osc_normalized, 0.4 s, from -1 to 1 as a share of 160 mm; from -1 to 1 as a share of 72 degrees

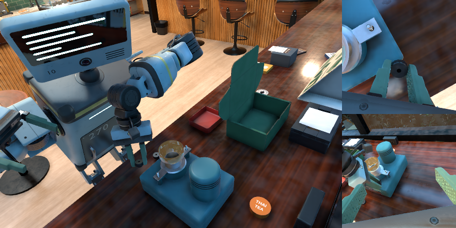R 344 -282 322, 77 49 -42, 51 -86 -7, 110. L 418 -86 135, 20 -18 -96, -67 -74 0, 26. Base. Camera 846 -325 650, -58 55 -60, 74 66 -12

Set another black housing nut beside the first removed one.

[0.000, 0.000, 0.000, 0.000, 0.000, 0.000, -1.00, -0.309, 0.147, -0.403, 0.051, 0.067, 0.029, 0.64, 0.000, 0.000, 0.000]
